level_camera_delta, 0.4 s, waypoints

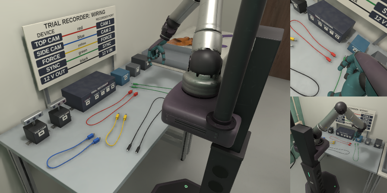R 81 498 1142, 15 92 -36, -93 26 27, 36, tips 15 11 124, 15 81 125, 6 44 74, -10 40 66, -22 39 59. Base. Camera 1502, 2 54 84, 100 -3 0

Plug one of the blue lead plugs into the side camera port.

R434534507475479484489t499504500i500496500m500500499r500500500l501500500 B500500500
